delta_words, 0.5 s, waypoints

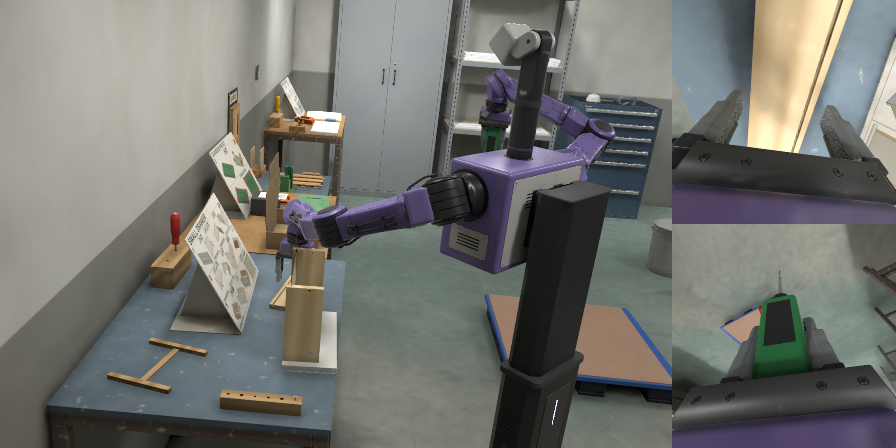R 550 428 2121, 9 97 21, -92 0 40, 46. L -65 824 1817, 0 100 0, -98 0 22, 94. Base. Camera 878, 2 33 94, 100 -7 0

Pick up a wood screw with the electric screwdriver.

R left 1 up 1 near 1 close 10 L down 21 tipaway 0 open 1
